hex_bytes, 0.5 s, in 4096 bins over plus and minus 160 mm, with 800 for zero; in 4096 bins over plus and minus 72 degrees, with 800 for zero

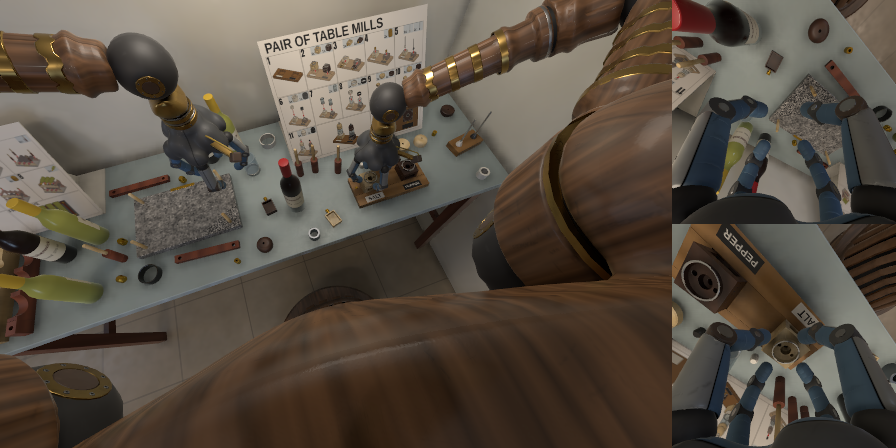R 116 687 459, 0 100 1, -94 1 -34, 60, tips 0 -39 179, 40 0 179, 0 41 178, -39 0 179. L -296 527 373, -7 99 9, 23 11 -97, 70, tips 0 45 179, 45 0 179, 0 -45 179, -45 0 179. Base. Camera 1621, 0 92 38, 100 0 0

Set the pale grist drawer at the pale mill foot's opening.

6854E05948008098ACA46800800800800800800800800800800800800CAAA345A68667C28C4A46800800800800800800800800800800800800800800800
